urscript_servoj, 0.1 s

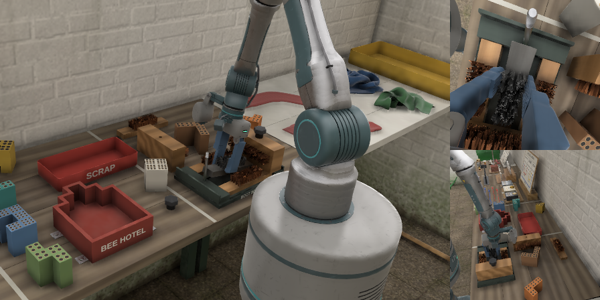R joints 14 33 131 32 22 42, 412 -41 56, -1 21 -98, 100 6 0, 39. Torso joints 247. Base. Camera -560 900 843, 62 -62 -48, -66 -75 11
servoj([0.2375, 0.5797, 2.2929, 0.5639, 0.3851, 0.7352])
rq_move(145)
set_torso([0.247])
set_base([0.000, 0.000, 0.0000])

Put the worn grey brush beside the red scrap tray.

servoj([0.3045, 0.5735, 2.2660, 0.6631, 0.5211, 0.5897])
rq_move(174)
set_base([0.000, 0.000, -0.0004])
